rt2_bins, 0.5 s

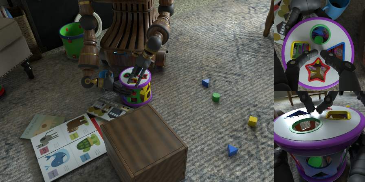R 329 69 116, -37 90 -24, 93 38 0, 126, tips 0 -81 141, 23 82 142, 0 77 145, -23 77 145. L 308 114 187, 3 -49 -87, -100 -7 0, 3, tips 0 11 144, 23 -101 131, 0 -10 146, -23 -103 129. Camera 1369 489 1070, -70 -25 -67, -27 96 -8

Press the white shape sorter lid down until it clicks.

0 128 128 128 128 128 128 1 128 128 128 128 128 128 128 128 128 128 128 128 128 128 125 129 127 128 213 128 136 130 128 127 127 128 122 129 128 128 128
